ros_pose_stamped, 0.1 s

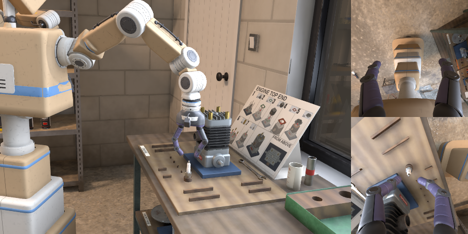R -99 -703 114, 0 0 -100, 4 100 0, 36, tips 0 -26 146, 0 26 146. L 282 -30 212, 0 0 -100, 0 -100 0, 126, tips 0 75 146, 0 -74 147. Base. Camera -1159 -833 529, 95 16 -27, 18 -98 4
right_pose: {position: {x: -0.0990, y: -0.7035, z: 0.1144}, orientation: {x: 0.021, y: 1.000, z: -0.002, w: 0.001}}
right_gripper: {position: 0.0358}
right_thumb: {thumb_x: 0.0000, thumb_y: -0.0262, thumb_z: 0.1463}
right_index: {index_x: 0.0000, index_y: 0.0262, index_z: 0.1464}
left_pose: {position: {x: 0.2824, y: -0.0298, z: 0.2123}, orientation: {x: -1.000, y: 0.000, z: 0.001, w: 0.001}}
left_gripper: {position: 0.1261}
left_thumb: {thumb_x: 0.0000, thumb_y: 0.0746, thumb_z: 0.1460}
left_index: {index_x: 0.0000, index_y: -0.0740, index_z: 0.1466}
base: {forward: 0.0000, left: 0.0000, turn_left: 0.000}

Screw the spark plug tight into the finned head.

right_pose: {position: {x: -0.0988, y: -0.7036, z: 0.1015}, orientation: {x: 0.021, y: 1.000, z: -0.002, w: 0.001}}
right_gripper: {position: 0.0359}
right_thumb: {thumb_x: 0.0000, thumb_y: -0.0261, thumb_z: 0.1463}
right_index: {index_x: 0.0000, index_y: 0.0261, index_z: 0.1463}
left_pose: {position: {x: 0.2823, y: -0.0295, z: 0.2123}, orientation: {x: -1.000, y: 0.000, z: 0.001, w: 0.001}}
base: {forward: -0.0002, left: 0.0001, turn_left: 0.000}
